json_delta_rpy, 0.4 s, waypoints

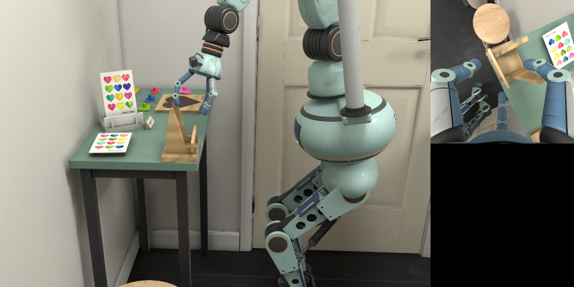R 347 331 143, 27 31 -91, 66 -75 -7, 84, tips 0 -50 147, 43 25 146, -44 25 147. Camera 124 1626 586, 12 -91 -39, -99 -12 -1

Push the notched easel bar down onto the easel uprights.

{"arm": {"position": {"x": 25.8, "y": 3.9, "z": -35.8}, "rotation": {"roll": -13.1, "pitch": 0.3, "yaw": -6.5}, "grip": 0.60, "thumb": {"thumb_x": 0.0, "thumb_y": 0.6, "thumb_z": -0.1}, "index": {"index_x": 0.4, "index_y": 0.4, "index_z": 0.0}, "middle": {"middle_x": -0.1, "middle_y": 0.5, "middle_z": 0.0}}}
